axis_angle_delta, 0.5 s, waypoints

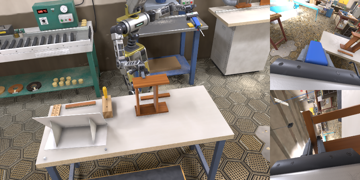R 606 -455 276, 80 -60 2, 2 -1 -100, 16. L 498 340 406, 83 -39 -40, -43 -90 0, 42. Base. Camera 1544 -1356 1194, -60 51 -62, 69 72 -7

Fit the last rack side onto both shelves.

right position: 0.2 -0.1 -3.9; rotation: 0.70 0.71 -0.02 1.9; gripper: 0.0
left position: 0.2 -0.2 0.1; rotation: 0.84 0.54 0.04 0.1; gripper: 3.2
base: 0.0 0.0 0.0
